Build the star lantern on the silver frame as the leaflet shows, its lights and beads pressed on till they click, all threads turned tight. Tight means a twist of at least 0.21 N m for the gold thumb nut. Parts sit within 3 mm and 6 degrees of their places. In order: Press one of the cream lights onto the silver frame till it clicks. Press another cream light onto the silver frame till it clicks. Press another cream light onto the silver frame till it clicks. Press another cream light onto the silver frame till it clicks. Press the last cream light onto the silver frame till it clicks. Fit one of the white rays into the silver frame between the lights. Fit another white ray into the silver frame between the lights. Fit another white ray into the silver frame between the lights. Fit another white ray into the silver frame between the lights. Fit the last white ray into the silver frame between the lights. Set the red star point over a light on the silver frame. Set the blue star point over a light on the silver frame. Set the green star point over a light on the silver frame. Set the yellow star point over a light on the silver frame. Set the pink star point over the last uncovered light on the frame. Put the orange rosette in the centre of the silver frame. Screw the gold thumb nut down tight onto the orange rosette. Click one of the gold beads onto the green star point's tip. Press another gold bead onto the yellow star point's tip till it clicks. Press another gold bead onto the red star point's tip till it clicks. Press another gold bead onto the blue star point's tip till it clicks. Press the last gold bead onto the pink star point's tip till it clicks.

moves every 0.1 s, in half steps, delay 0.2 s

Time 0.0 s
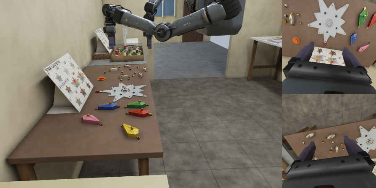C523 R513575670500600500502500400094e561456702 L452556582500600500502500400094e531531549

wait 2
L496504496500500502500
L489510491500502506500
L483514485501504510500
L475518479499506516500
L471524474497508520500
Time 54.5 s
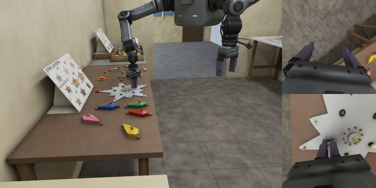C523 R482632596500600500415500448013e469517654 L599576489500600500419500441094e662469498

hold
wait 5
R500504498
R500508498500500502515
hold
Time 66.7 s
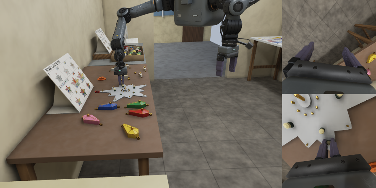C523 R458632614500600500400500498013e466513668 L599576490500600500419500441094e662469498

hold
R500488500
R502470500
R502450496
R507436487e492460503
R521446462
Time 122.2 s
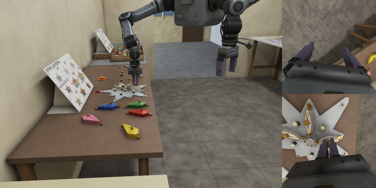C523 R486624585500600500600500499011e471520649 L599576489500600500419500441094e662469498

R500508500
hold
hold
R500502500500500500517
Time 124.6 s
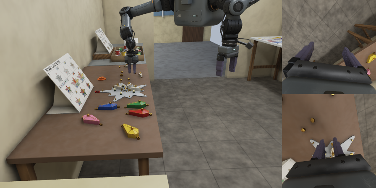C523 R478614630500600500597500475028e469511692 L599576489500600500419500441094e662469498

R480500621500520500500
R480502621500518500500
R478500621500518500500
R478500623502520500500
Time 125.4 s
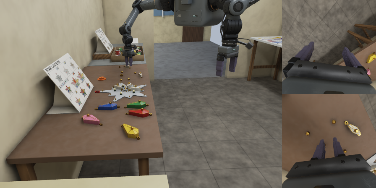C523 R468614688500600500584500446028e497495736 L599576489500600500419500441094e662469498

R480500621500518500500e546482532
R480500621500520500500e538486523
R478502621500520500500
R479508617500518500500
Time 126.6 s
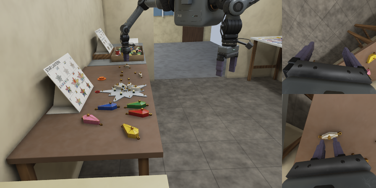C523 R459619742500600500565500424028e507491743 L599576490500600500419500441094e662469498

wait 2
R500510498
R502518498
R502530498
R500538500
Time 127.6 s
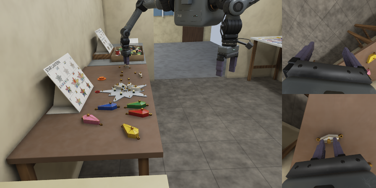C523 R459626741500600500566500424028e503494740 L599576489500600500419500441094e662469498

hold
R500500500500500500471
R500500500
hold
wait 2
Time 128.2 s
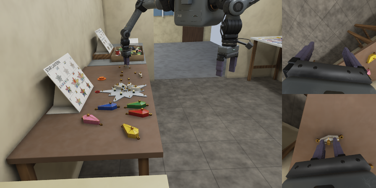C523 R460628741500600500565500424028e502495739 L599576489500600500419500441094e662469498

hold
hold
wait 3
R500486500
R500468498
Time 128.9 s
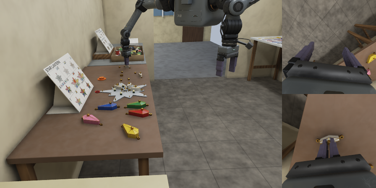C523 R460628741500600500565500424011e502495739 L599576489500600500419500441094e662469498

R499444484500496500500
R497426460500490500500e544476526
R496432427500480500500
R494452397498474498500
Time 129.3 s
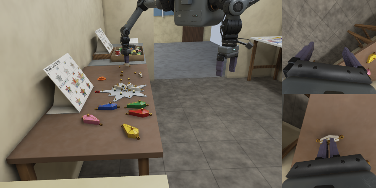C523 R460620740500600500566501425011e506491742 L599576490500600500419500441094e662469498

R494474379500470498500
R494492375500468500500
R496500375500468500500
R496500375500468500500
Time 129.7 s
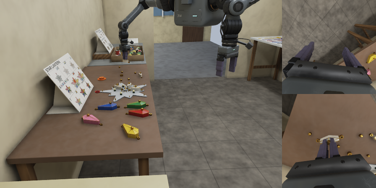C523 R458609719500600500579500439011e508490743 L599576490500600500419500441094e662469498

R494500375500468500500
R494500375500470498500
R494500375500470498500
R494500375498468500500
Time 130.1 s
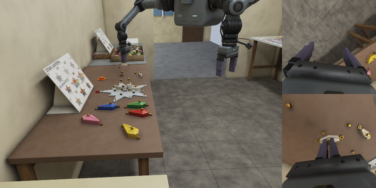C523 R457609691499600500592501460011e497495735 L599576489500600500419500441094e662469498

R494500377498468500500e438522427
R494500377500470500500
R492498375500470502500
R496500377500468500500
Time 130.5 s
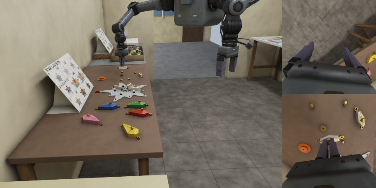C523 R456609660500600500599500486011e479503716 L599576490500600500419500441094e662469498

R494500377500468500500
R494500375500468500500
R494500375500468500500
R494500377500470500500
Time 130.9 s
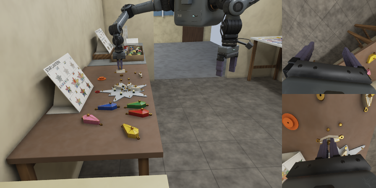C523 R454609632500600500599500511011e469508693 L599576490500600500419500441094e662469498

R496500377500470502500e485504382
R494500375500468502500e494498377
R494500377500468500500
R494502381500470500500
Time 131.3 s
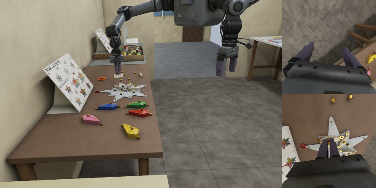C523 R453609604500600500594500535011e466509666 L599576490500600500419500441094e662469498

R496516395500474502500
R497528415498478502500
R498530450498488500500
R497524482500496500500
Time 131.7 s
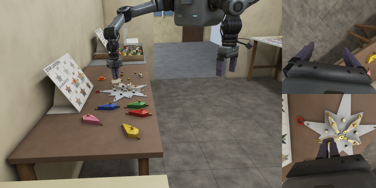C523 R452610582500600501585500553011e469511646 L599576489500600500419500441094e662469498

R498514496
hold
hold
hold
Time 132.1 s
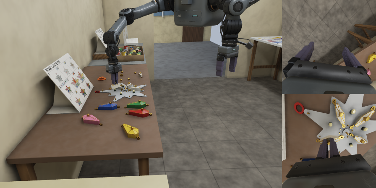C523 R452616575500600500582500558011e473514637 L599576490500600500419500441094e662469498

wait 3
R502504500
R502510500500498500500
R502524500
R502532498
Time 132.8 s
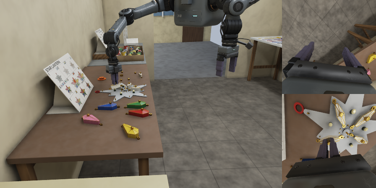C523 R452616575500600500582500558011e473514637 L599576489500600500419500441094e662469498

R502532498
R500526500
R500522502
R498516500
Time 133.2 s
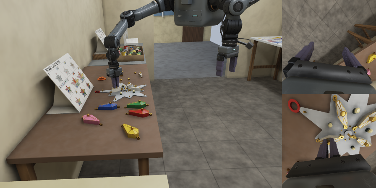C523 R452623575500600500581500558011e475518635 L599576489500600500419500441094e662469498

R500512500
R500508500
hold
hold
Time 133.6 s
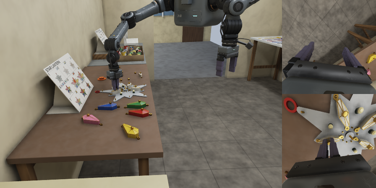C523 R452626575500600500581500558011e476520634 L599576489500600500419500441094e662469498

R500502500500500500517
hold
hold
hold
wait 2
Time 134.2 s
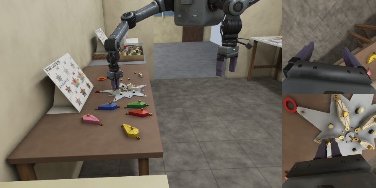C523 R452626575500600500581500558025e476520634 L599576489500600500419500441094e662469498

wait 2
R500482500
R500464500
R498458500
R500462500
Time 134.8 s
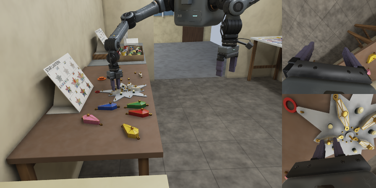C523 R452624575500600500581500558028e475518635 L599576489500600500419500441094e662469498

R500478500
R500492500
hold
hold
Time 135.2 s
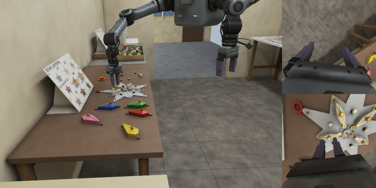C523 R452617575500600500581500558028e473515637 L599576489500600500419500441094e662469498

hold
B502504498
B506511496
B510520493
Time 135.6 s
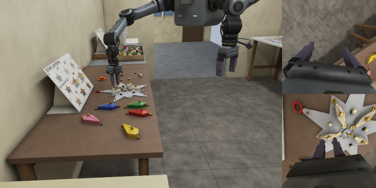C523 R452617575500600500581500558028e473515637 L599577489500600500419500441094e662469497

B514528490
B519535487
B522540485
B525546483
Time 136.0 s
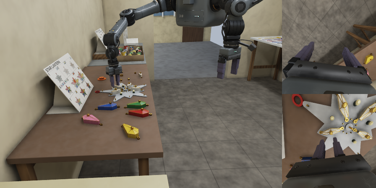C523 R453617566500600500583500556028e476515627 L597577476500600500417500444094e660469482

B527550481
B529554479
B531557479
B532559478
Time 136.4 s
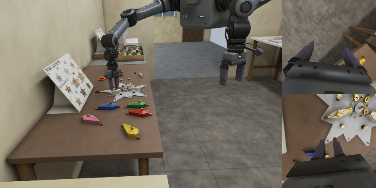C523 R453617549500600500586500551028e479515609 L591576451500600500414500449094e655469453

B532559478
B532559478
B531557479
B529555479
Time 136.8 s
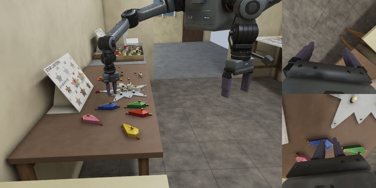C523 R451617529500600500589500545028e482515587 L583576421500600500411500455094e646469420

B527551481
B525546483
B522541485
B519534487
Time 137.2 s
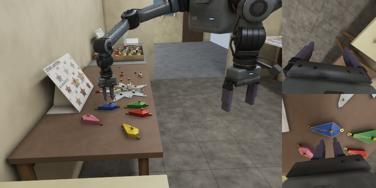C523 R450617513500600500592500540028e483515572 L575576399500600500409500459094e639469397

B515527489
B511520492
B506513495
hold
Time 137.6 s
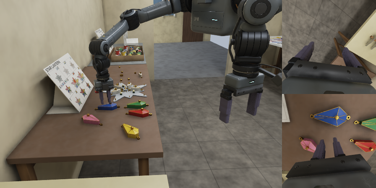C523 R447617502500600500593500536028e483515557 L568576382500600500407500463094e631469375

hold
hold
hold
hold
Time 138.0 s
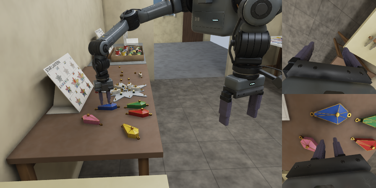C523 R447617502500600500593500536028e483515556 L568577382500600500407500463094e631469374

hold
hold
R500490500
R500480502
R502484510500498500500
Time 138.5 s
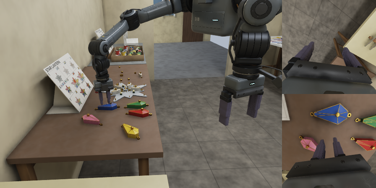C523 R447616501500600500593500536028e483515556 L568576382500600500407500463094e631469374

R507494525500494500500
R516500556500486500500
R522500588500478500500
R530500611500474500500
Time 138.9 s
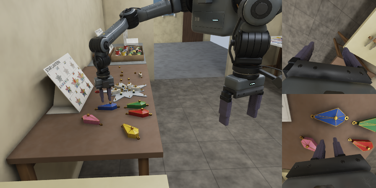C523 R448614505500600500592500539028e482513560 L568576381500600500407500463094e631469374

R533500618500470500500
R533500620500470500500
R533500620500470498500e527476607
R534500622500470498500
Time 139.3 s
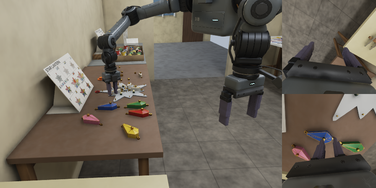C523 R456614533499600500580501560028e485510591 L568576382500600500407500463094e631469374

R534500622500470500500
R534502622500470500500
R534502622500470500500
R532500622500470500500
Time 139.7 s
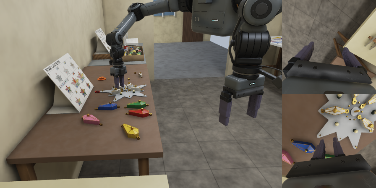C523 R463614557500600500566500575028e492506609 L568576382500600500407500463094e631469374

R534500622502470500500
R533500620500470500500
R534500622500470500500
R534500622500470500500
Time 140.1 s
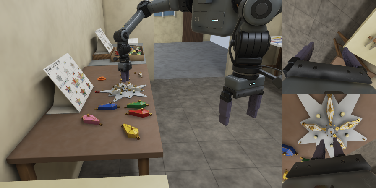C523 R470614584500600500547500588028e506502629 L568576381500600500407500463094e631469374

R534500622500470500500
R534502622500470500500
R532500620502470500500
R532500620502470500500
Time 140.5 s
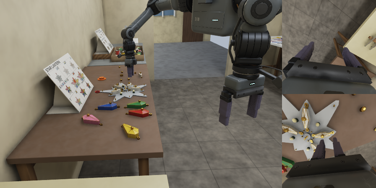C523 R478614612500600500525500597028e524498642 L568576382500600500407500463094e631469374

R534500622500470500500e556490520
R534500622500470500500e551494515
R533502620500470500500e541494511
R531508616500470500500
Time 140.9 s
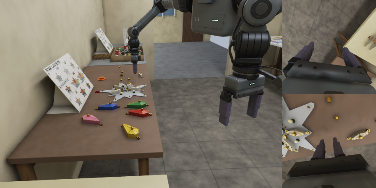C523 R485614639500600500503500600028e538495648 L568576382500600500407500463094e631469374

R532514610500472500500
R523518581500478500500
R513520551502486500500
R504514522
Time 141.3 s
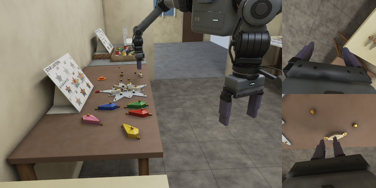C523 R492616664500600500481500598028e543494650 L568576382500600500407500463094e631469374

hold
hold
hold
hold
hold
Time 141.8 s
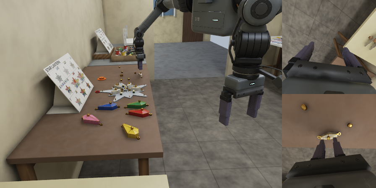C523 R493619668500600500477500597028e541494649 L568576382500600500407500463094e631469374

hold
R502506498
R502516498
R500528498
R500536498
R500532500
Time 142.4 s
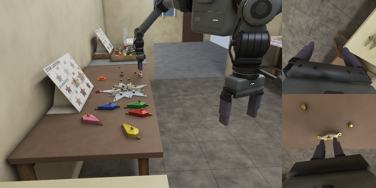C523 R493620668500600500477500597028e540495649 L568576382500600500407500463094e631469374

R500520500
R500508500
hold
hold
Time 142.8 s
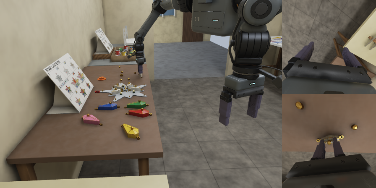C523 R493627668501600500477500597028e535497647 L568576381500600500407500463094e631469374

R500500500498500502471
hold
R500500502500500500500
hold
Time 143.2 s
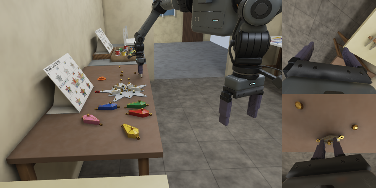C523 R493627668500600500477500597028e535497647 L568576382500600500407500463094e631469374

R500500500
hold
hold
hold
